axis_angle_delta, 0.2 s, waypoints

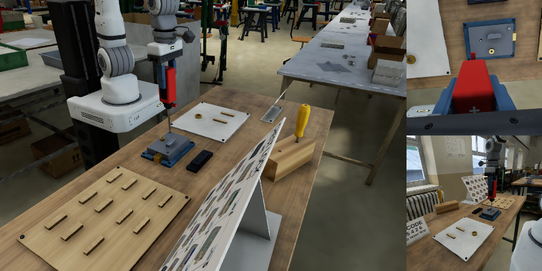R 376 -101 212, 1 0 -100, -1 -100 0, 42. Base. Camera 843 -729 490, -40 75 -52, 87 48 2

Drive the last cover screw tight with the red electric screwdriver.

position: 0.0 0.0 -0.1; gripper: 3.0
